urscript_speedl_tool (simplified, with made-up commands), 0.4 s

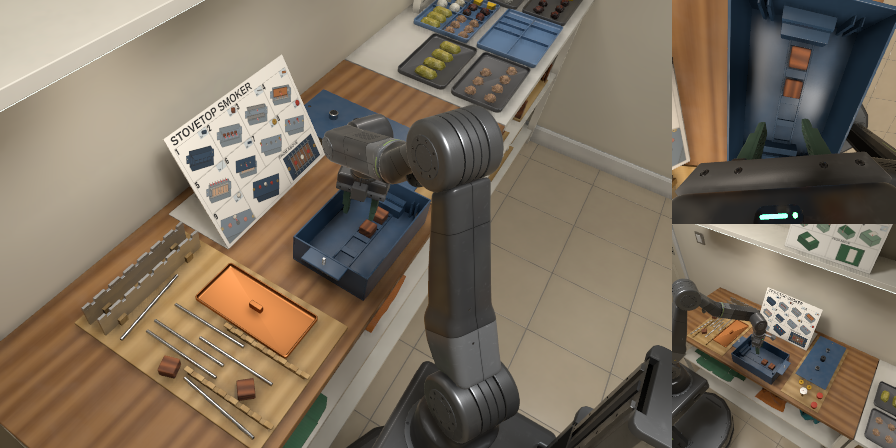R 118 921 851, 0 100 0, 95 0 -32, 50. Base. Camera 1036, 5 75 66, 100 -7 0

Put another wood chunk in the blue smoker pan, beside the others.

speedl(in_tool([-0.189, -0.106, -0.004, -0.01, 0.01, -0.70]), a=5)
rq_move(140)
set_base([0.000, 0.000, 0.000])
